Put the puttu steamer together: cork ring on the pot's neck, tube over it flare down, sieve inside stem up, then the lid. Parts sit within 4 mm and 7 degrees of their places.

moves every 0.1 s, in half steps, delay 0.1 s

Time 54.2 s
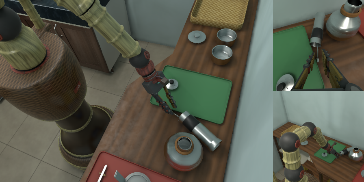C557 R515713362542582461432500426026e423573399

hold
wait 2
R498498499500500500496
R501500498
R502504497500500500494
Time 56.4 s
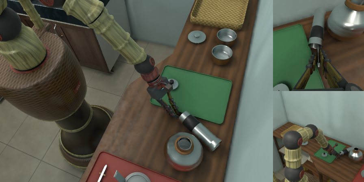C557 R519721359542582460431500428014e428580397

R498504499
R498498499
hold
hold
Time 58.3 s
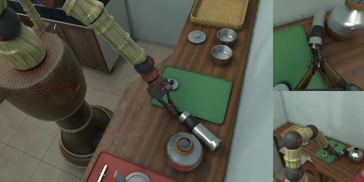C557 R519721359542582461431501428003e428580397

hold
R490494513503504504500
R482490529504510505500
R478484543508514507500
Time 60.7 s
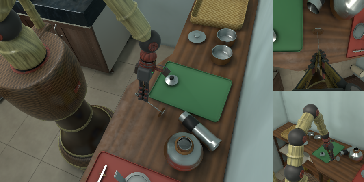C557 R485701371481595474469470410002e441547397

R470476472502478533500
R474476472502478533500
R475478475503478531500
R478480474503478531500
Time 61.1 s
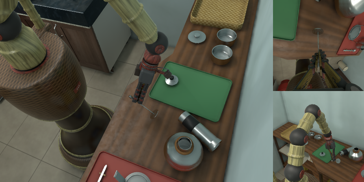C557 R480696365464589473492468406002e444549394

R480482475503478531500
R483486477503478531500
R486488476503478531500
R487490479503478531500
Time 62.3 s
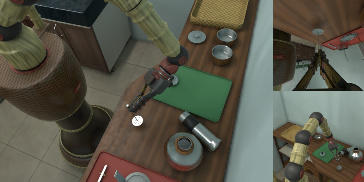C557 R475694353430554453552492415002e460572395

R503514495501490514500
R496510495
hold
hold
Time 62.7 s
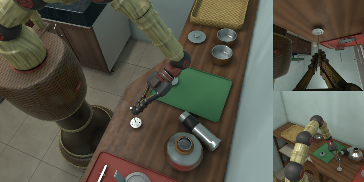C557 R477697352428546447559500419002e464580396

hold
R498498499
hold
hold
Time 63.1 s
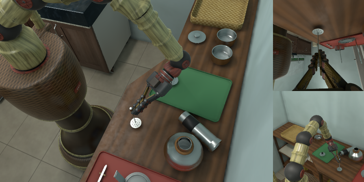C557 R477697352429546447559499419002e464580396

hold
R497498498
R498504499
R497508501
R497508501
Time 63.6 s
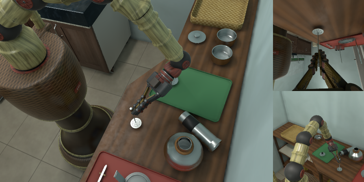C557 R477698352428546448559499419002e464581396

R497506498
R497506498
R497506498
R498504499
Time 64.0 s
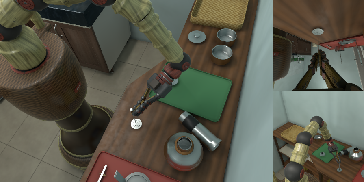C557 R477700352428546447559499419002e464583396

R498504499
R497504498
R497496498
R496496500
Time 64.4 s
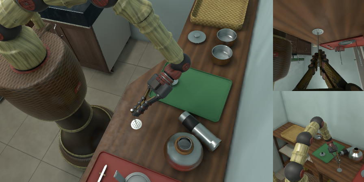C557 R477701352428546447559499419002e465584396

hold
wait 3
R497496498500500500520
hold
hold
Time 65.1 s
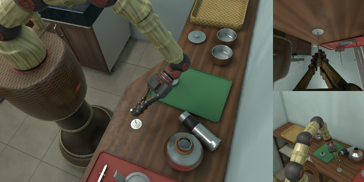C557 R477701353428546447559499419002e465583396

hold
hold
hold
hold
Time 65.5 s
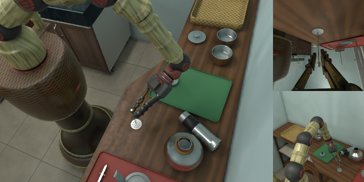C557 R477701352428546447559499419021e465583396

hold
R501496503
R512494511
R526492519
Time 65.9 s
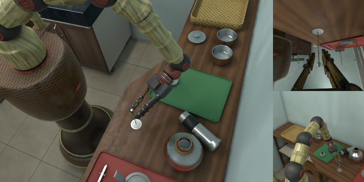C557 R477701352428546447559499419026e465584396

R540488527
R543488526499500497500
R533490519500504488500
R520494509498510478504
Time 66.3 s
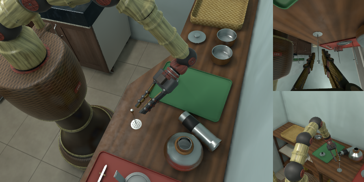C557 R485699358429546447559499419026e466586400

R517490503496514470500
R517494503496516466506
R519494504497516464500
R517494503496516466509
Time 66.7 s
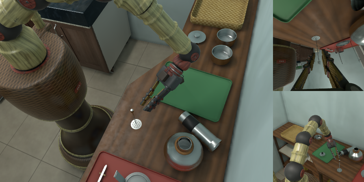C557 R489698359433556451552489415026e464580399

R518494501496516466500
R521494500496516466500
R521494500497516464500
R520494502495516463504
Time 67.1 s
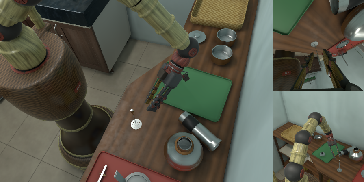C557 R494698360445571457535473410035e460571397

R520492502494516465500
R521492500496516466503
R522494501496516466500
R521494500496514466503
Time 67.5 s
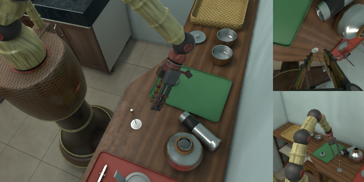C557 R499697360459582460516463408041e456563397

R522494501496514466500
R522494498497516464500
R522496498497516464500
R519496499496516466504
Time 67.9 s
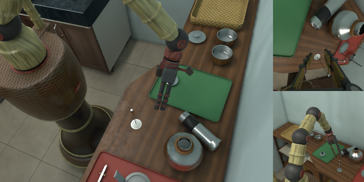C557 R504697360476589461497459409045e451556397

R519496499494516465500
R521498500494516465505
R519498499494514465500
R517498498496514466505
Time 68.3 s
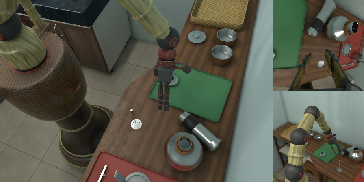C557 R509696360494591459475459412052e446552397

R518498496496516466500
R518498496496516466506
R517502498494516465500
R515502497495516463507
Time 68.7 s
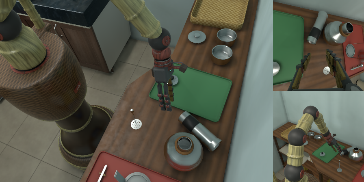C557 R513697360511589456457465417060e442551398

R515502497495516463500
R515500497494516465506
R515504497496516466500
R516506495497516464506
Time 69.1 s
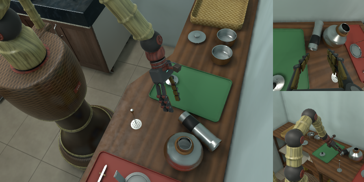C557 R517698360527583451440475424070e437555400

R515506494495516463500
R515506494494516465507
R513506493494516465500
R513510493495514468500
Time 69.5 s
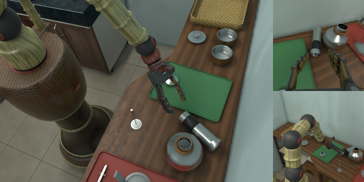C557 R520699359539574446428487431077e432563402

R516518493497508477500
R517524491
R513528489
R506524490501500498500
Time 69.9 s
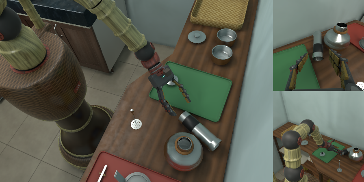C557 R524704358547564440422499438082e432573403

R501512494
hold
hold
hold
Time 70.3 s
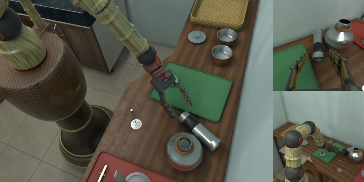C557 R526708356548564440422500438082e433576403

R498498499
hold
hold
R502508492500500500497
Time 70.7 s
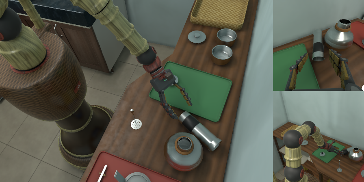C557 R526708356548564440422500438082e433576403

R509520484500500500494
R514530478
R518530476499500497491
R514530478
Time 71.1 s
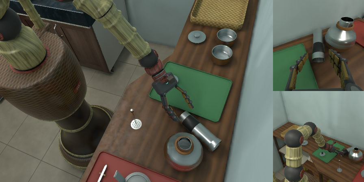C557 R528712354547564440422500438079e436580401

R511524481
R510518483
R509514484
R505508491
